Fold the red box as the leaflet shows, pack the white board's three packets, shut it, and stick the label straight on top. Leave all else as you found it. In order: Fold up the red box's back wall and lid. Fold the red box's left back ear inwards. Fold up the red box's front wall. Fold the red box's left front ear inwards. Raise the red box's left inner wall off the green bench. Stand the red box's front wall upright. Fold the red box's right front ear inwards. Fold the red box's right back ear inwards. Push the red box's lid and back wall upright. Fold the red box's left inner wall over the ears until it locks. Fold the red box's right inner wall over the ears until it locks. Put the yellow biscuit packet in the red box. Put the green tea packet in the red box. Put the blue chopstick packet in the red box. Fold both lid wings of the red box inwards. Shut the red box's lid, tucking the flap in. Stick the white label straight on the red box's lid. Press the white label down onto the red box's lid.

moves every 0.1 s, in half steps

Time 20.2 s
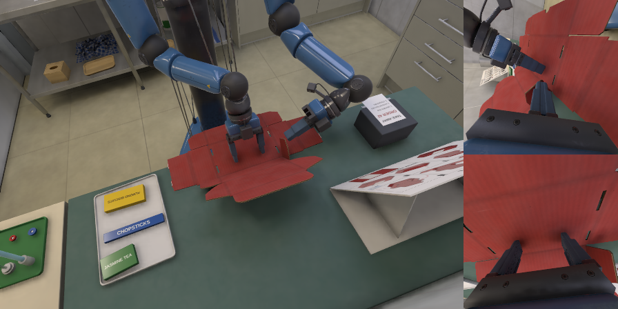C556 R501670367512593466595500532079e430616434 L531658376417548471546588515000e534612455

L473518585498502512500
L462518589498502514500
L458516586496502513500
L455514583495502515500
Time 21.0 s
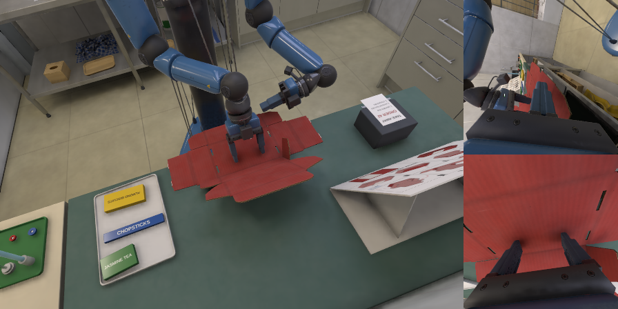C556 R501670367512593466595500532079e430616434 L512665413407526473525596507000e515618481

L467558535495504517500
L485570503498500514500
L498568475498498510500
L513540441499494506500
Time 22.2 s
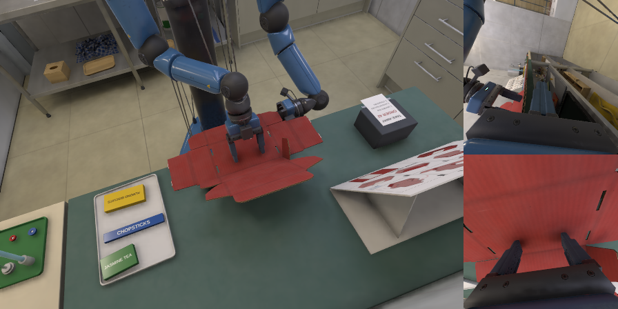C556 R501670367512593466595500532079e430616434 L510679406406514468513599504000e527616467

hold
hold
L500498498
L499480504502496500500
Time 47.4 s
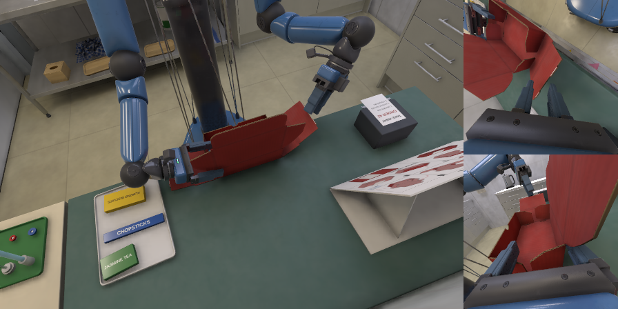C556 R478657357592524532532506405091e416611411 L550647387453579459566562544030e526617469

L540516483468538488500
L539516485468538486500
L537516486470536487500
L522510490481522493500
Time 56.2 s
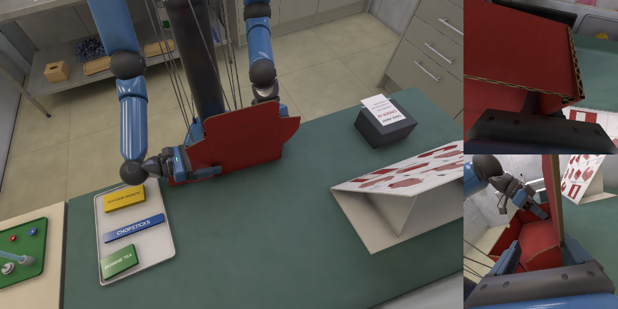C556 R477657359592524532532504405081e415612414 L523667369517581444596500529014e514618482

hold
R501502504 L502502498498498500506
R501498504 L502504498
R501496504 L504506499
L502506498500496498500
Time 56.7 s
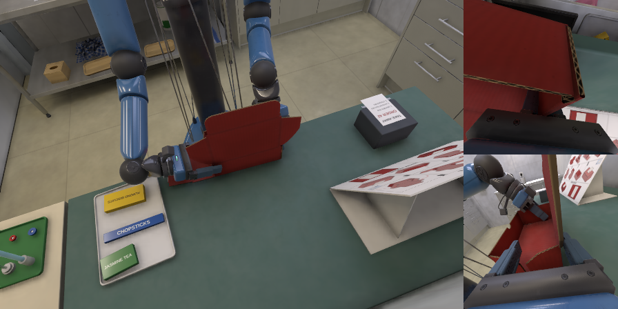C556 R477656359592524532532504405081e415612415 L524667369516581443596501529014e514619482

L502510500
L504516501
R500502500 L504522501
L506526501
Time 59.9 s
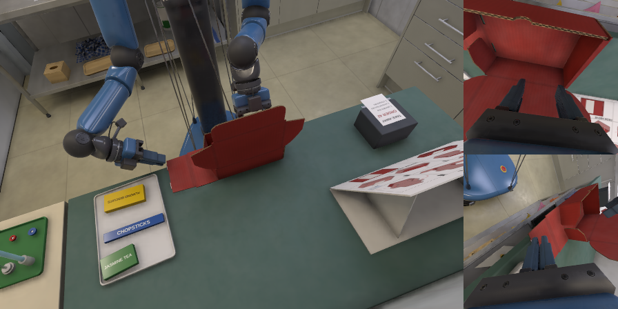C556 R433664362571568515568427506006e408617431 L506646367512585449596503529061e512618472

R470526509456474498500 L426496493507504507500
R472534507462478499500 L424500491505504507510
R483524505478488500500 L425502487503504507500
L428506483501504506511
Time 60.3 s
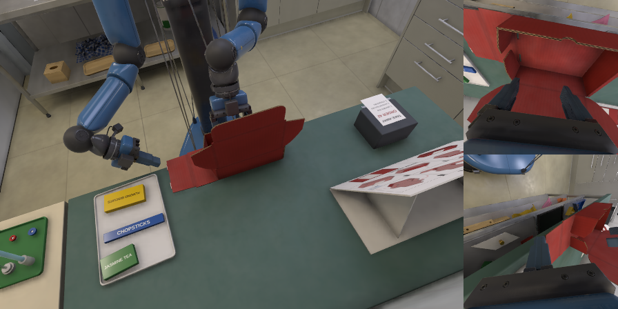C556 R427669364571571507564432535000e408618436 L490646365507588453596507526083e509617466

L428508481499502506500
R500500500500500500500 L434508482499502506500
L459504489
hold
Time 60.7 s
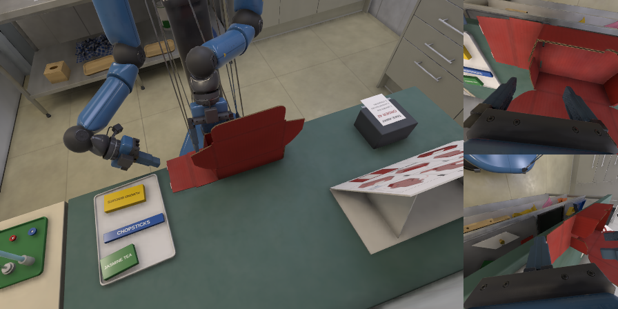C556 R427670364570571506564432536000e408618436 L477648361503588452596510525094e505615461

hold
hold
hold
hold
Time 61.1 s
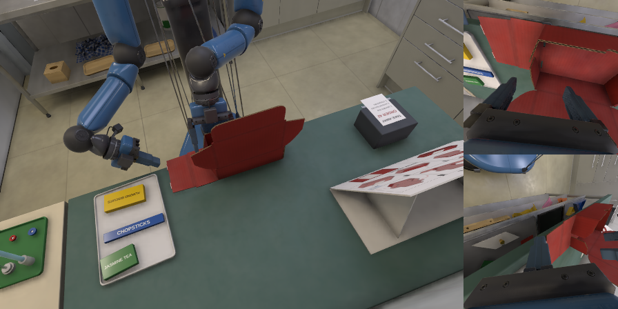C556 R427669364570571506565432536000e408618436 L477648361503588452596510525094e505615461

L500500502
L502500502
hold
hold
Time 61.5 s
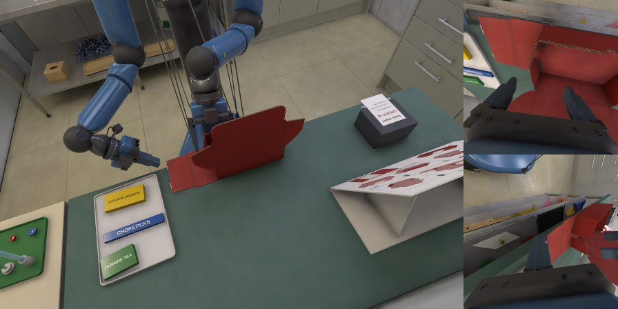C556 R427670364570571506565432536000e408618436 L477648361503588452596510525094e505615461

hold
L502534500
L506568503500498500500
L506578503
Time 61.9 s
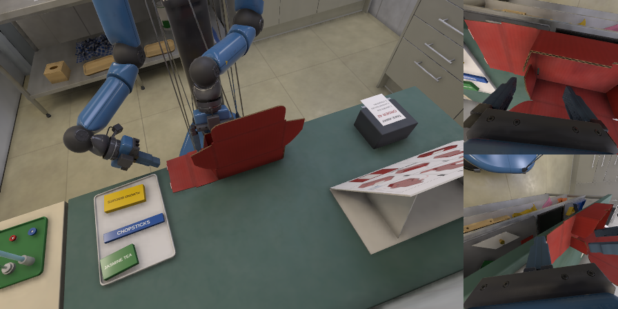C556 R427670364570571506565432536000e408618436 L477657361503588452596510526094e506616463

L502566500
L500550500
L500534502
L500526502
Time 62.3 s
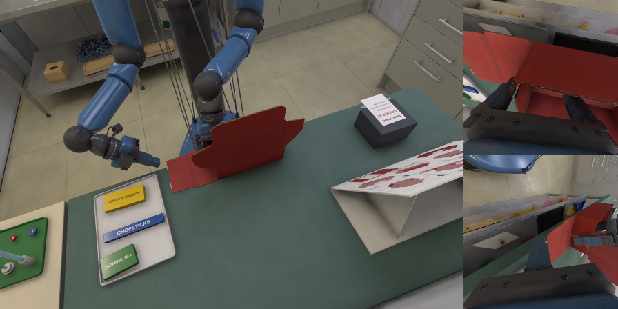C556 R427670364570571506565432536000e408618436 L478668361503588452596511526094e506616464

L500524500
L500514500
L500514500500500502487
hold
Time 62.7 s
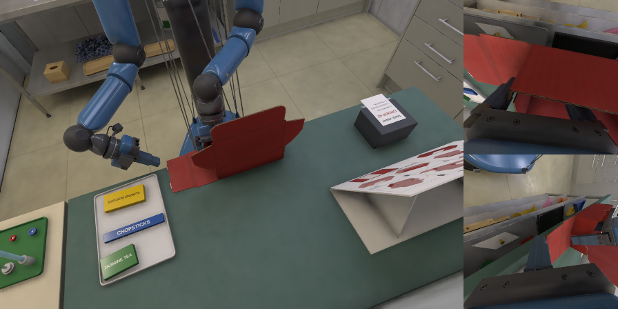C556 R427669364570571506564432536000e408618436 L478668361505587451596509526094e506616463

hold
hold
hold
hold
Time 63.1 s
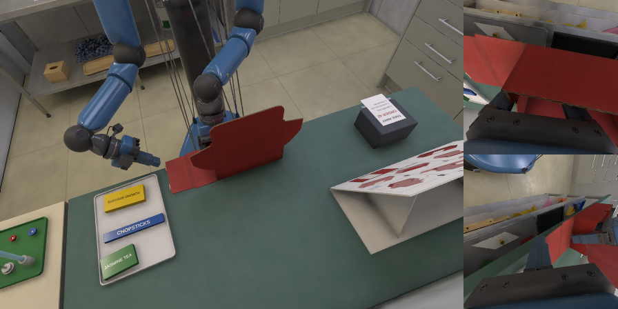C556 R427669364570571506565432536000e408618436 L478669361505587451596509526081e506616463

L500512502501500506487
L506510503498502510500
R500512498 L509510504498504512485
R502530498500498500500 L515510505498504510500
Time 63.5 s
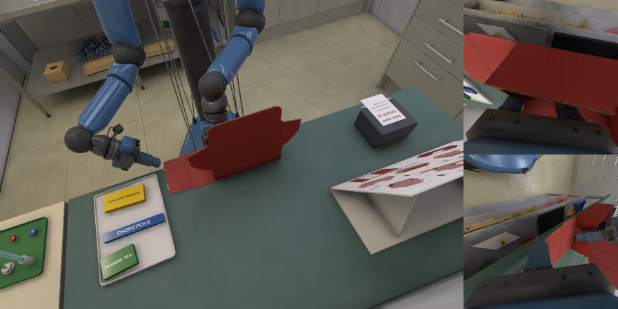C556 R427671364571571506564432536000e408618436 L480669362501587450596513524054e507617465

R508538501 L513510504498504510500
R518532503 L515510505498504510500
R525512507 L515512505
R529486509 L511512504501502504500
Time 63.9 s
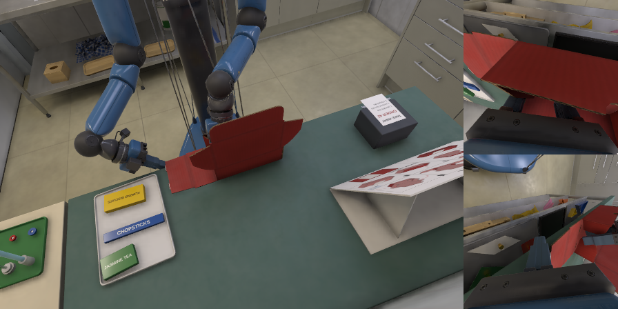C556 R431676365571571507564432536000e409618436 L481668363496586449596518522053e509617468

R525464507500498500510
R518448503498498500506
R518440503496500497511 L502514500502500502490
R520438504494500497500
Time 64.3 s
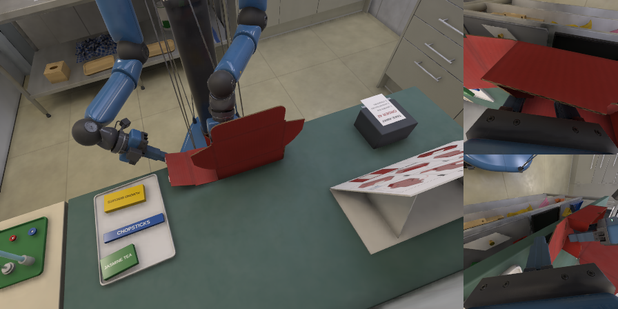C556 R435664366571570506564433538002e410618440 L482668363495586449596518521054e509617469

R524440502492500499523 L506512503499502506479
R532442502488500498500 L509512506498506514500
R539448499484502501526 L509510506496510520485
R542456491481504507500 L511508506495510519500
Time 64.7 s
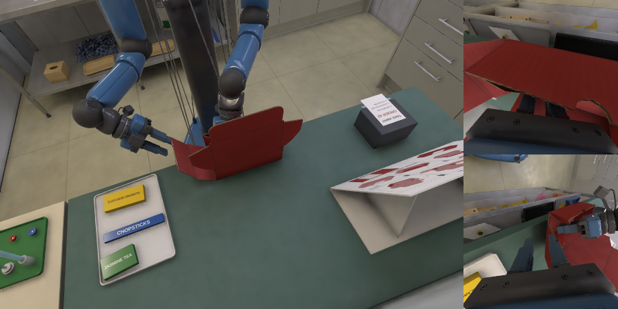C556 R442652367570572497565438544032e412618446 L484668364485584447595527516022e511618472

R545464490477508514506 L511508506494510521488
R546470490476512518500 L513510504495512519500
R546474490478514522505 L511508504495512519490
R544478492477514524500 L513510504496510520500
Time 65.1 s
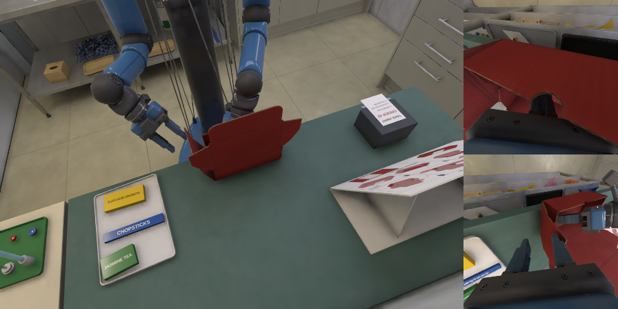C556 R452646364557580479577458547043e411618453 L487669364469578445591541507000e513618476

R544482492477516524503 L511510504496512520500
R545486490479516525500 L513510504495512517500
R545490488481516525505 L513512504496508513500
R546494484481518525500
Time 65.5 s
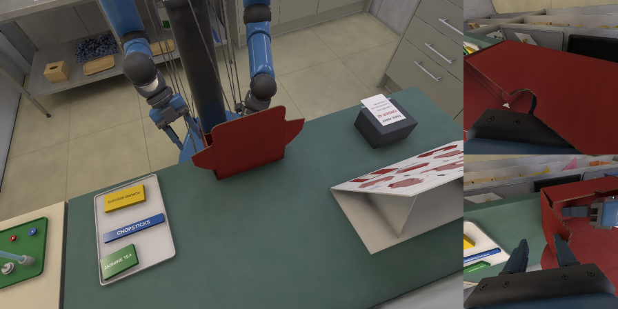C556 R462643362537584460589481542051e409618455 L489669365456570444585552499000e514618477

R548500480483518525504
R551506475486516524500
R550516472489514518503
R544532471494508511500
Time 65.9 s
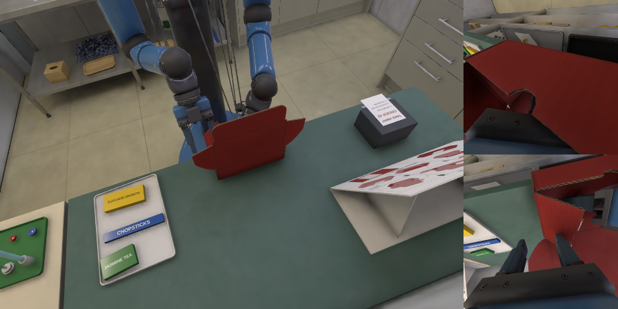C556 R472645358518584449595499532057e412618447 L489669365456570444585552499000e514618477

R535544474495504503500
R526550480492502499500
R515554486492500497500
R506556489
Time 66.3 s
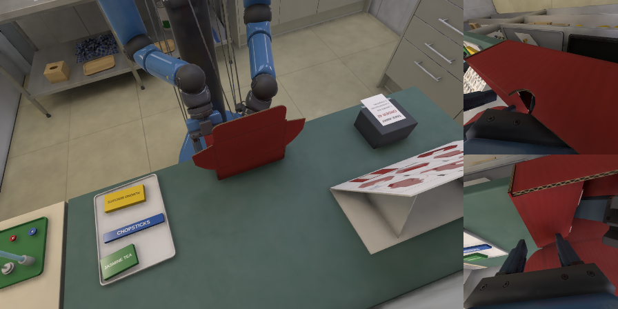C556 R477656354518581445595500532057e414618445 L489669365456570444585552499000e514618477

R503558492498500500500
R503558494
R497546495500500500481
R491522494
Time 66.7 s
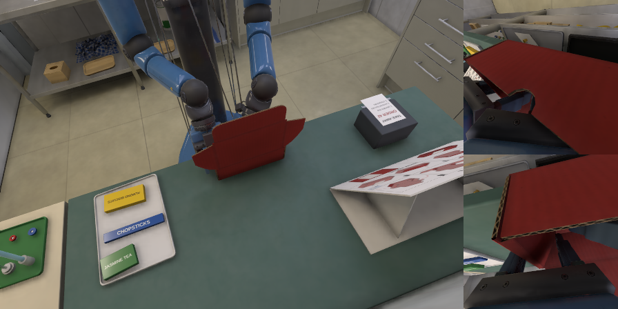C556 R477666353519581444595500531058e414618446 L489669365456570444585552499000e514618477

R491508494500500502461
R491502494
R493500495500500500460
R495502495500500500460
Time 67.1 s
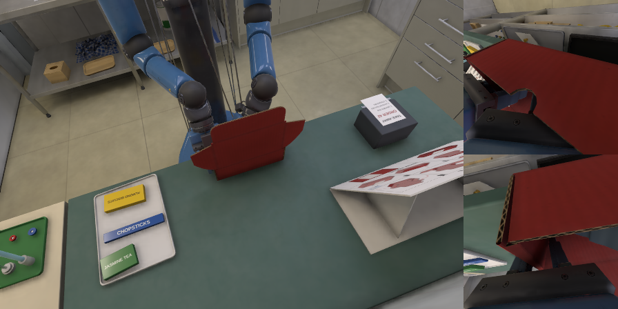C556 R476666353520581444595499532028e413618446 L489669365456570444585553498000e514618477

R491504494500502502466
hold
hold
hold
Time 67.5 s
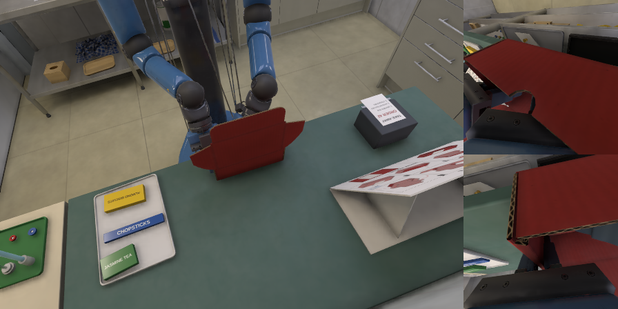C556 R475666352520581444595498531015e413618446 L489669365456570444585552499000e514618477

hold
hold
hold
R498504498499498504500
R498500498
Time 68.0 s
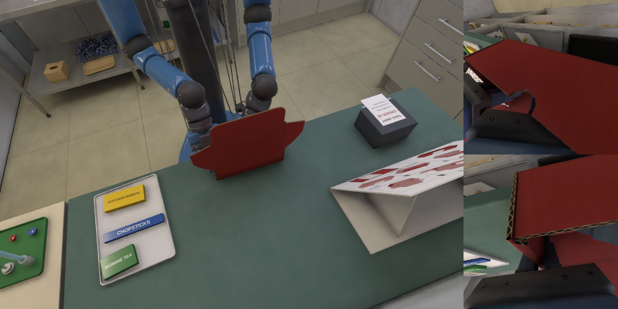C556 R475666352519581444595499531015e413618446 L489669365456570444585552499000e514618477

hold
hold
L502510502
hold
hold
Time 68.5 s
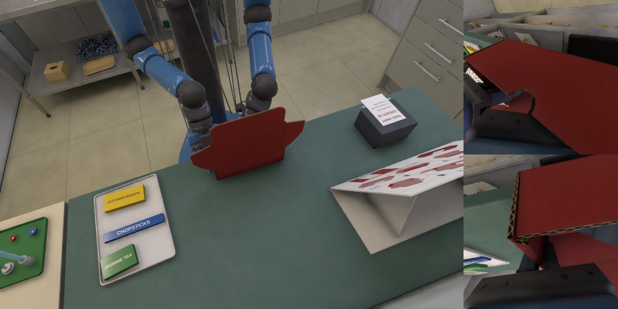C556 R475666352518581444595501531013e413618446 L489669365456570444585552499000e514618477

hold
hold
R503500496
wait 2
R502504498500498500505
R502508498
R502512498
R502518498
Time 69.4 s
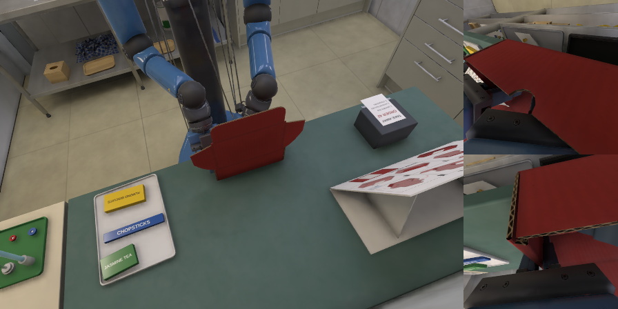C556 R475666352518581444595501531013e413618446 L489669365456570444585552499000e514618477

R500522498
R498526498
R498530498502498500505
R498530498
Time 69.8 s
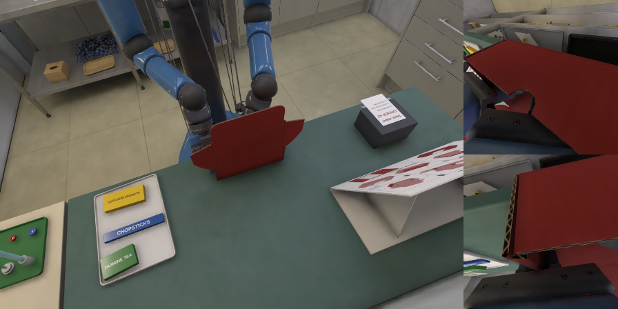C556 R475668352518581444595500531014e413618446 L489669365456570444585552499000e514618477

R496530497
R496532497
hold
R494530497
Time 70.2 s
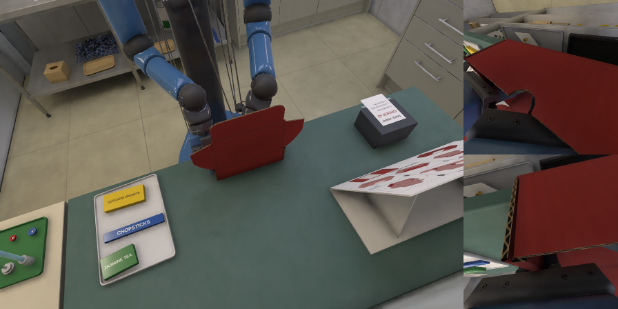C556 R475668352518581444595500531013e414618445 L489669365456570444585552499000e514618476

hold
hold
R496520497498498500490 L510468510
R498512498 L519426520
R500502498 L528404523
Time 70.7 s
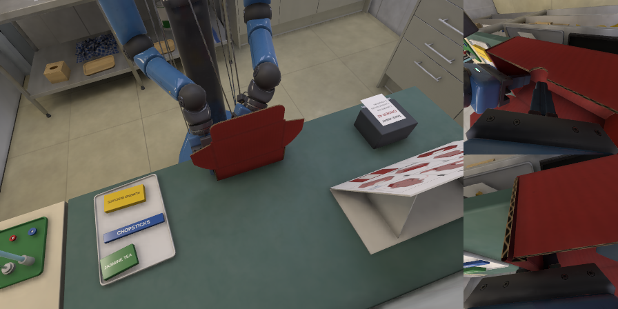C556 R475668352518581445595500531013e413619446 L492659368456571445586552499000e514619479

R502496498 L537408531502500498500
R500494500498500500500 L555428542504494491500
R500496502 L573454556505490483500
L584468562506488479500
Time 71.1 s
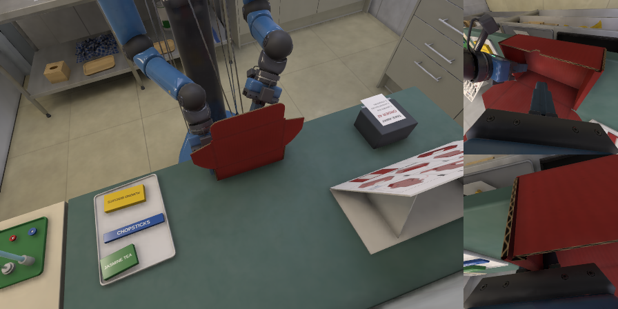C556 R475667352518581444595501532013e413619446 L505645378466576445590544505000e513619486

L588472564506486477500
L590474565507486475500
L588474562507486475500
L588474563507486475500
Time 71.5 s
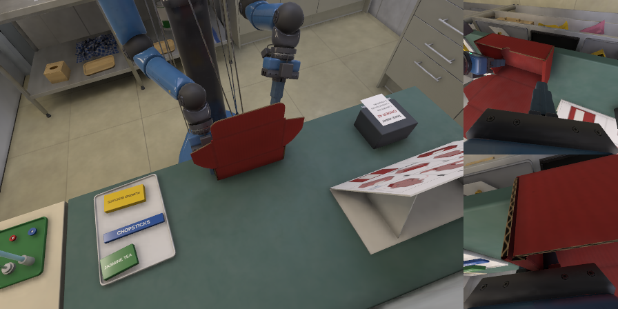C556 R475667352518581444595501532013e413618446 L524640392486583446595527516000e510618495

L590474565509486475500
L590474565509484475500
L590474565507484475500
L590474567506486477500
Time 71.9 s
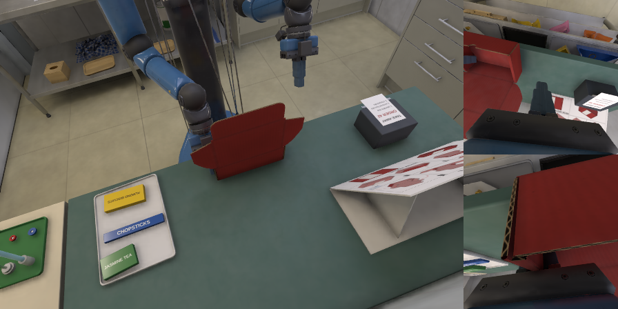C556 R475667352518581444595500532013e413618446 L544634406506586449596509528000e506617499

L582474561506486477500
L552482538505490485500
hold
L504498503
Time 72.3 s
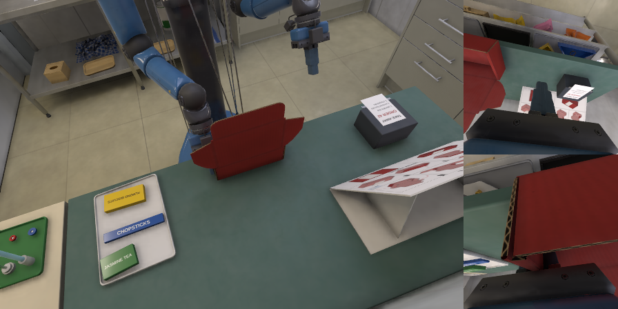C556 R475667352518581444595500532013e413618446 L553631412516586452594501533000e503616499

hold
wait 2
R500498502 L500500500
hold
hold
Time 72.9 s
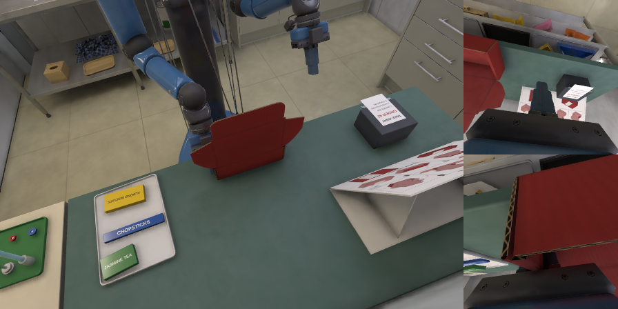C556 R475667352518581444595501532013e413618446 L553631412516586452594500533000e502616499

hold
R498470500
R501446494
R519462461
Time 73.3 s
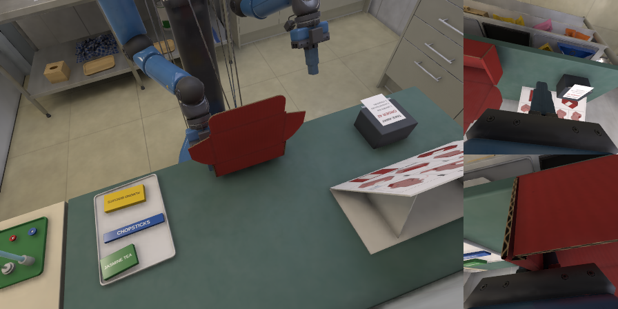C556 R475661351518581444595500532013e413618446 L553631412516586452594500533000e502616499

R536490423
R541504408
R537510417
R524516447
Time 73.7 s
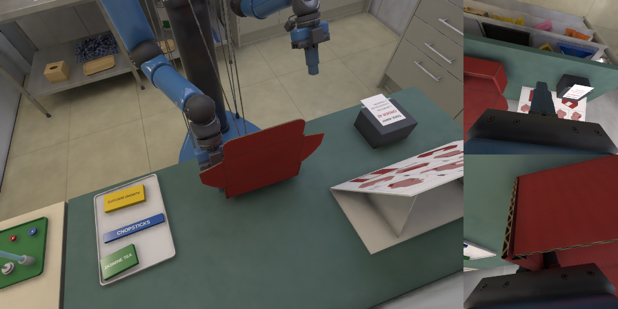C556 R484662332518581444595501531013e424616431 L553631412516586452594500533000e502616499

R510520477
R503526496
R500526502500498500517
R500516500
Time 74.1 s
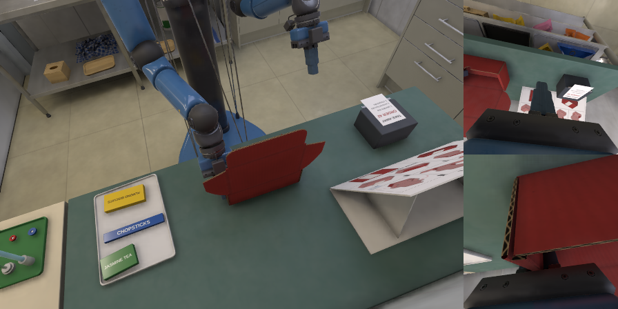C556 R484667331518581444595501532013e426615428 L552631412516586452594500533000e502616499

hold
R500500500
hold
hold
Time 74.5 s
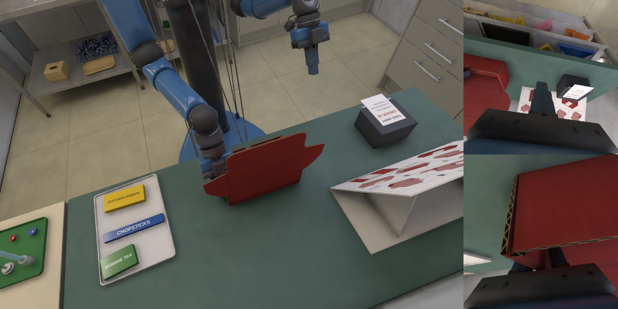C556 R484667331518581444595501532030e426615428 L553631412516586452594500533000e502616499

hold
hold
R500494500
R500466500
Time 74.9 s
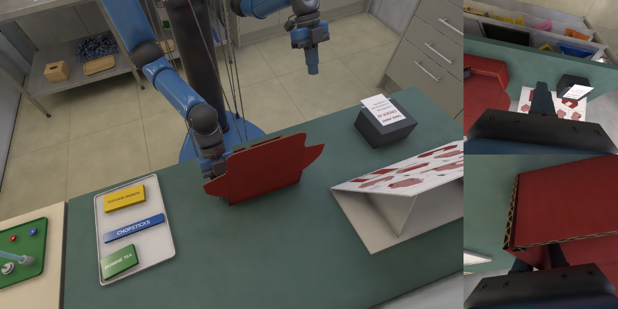C556 R484666331518581444595501532030e426615428 L553631412516586452594500533000e502616499

R500434500
R500418500
R499420506500498500503
R488440532503486505500
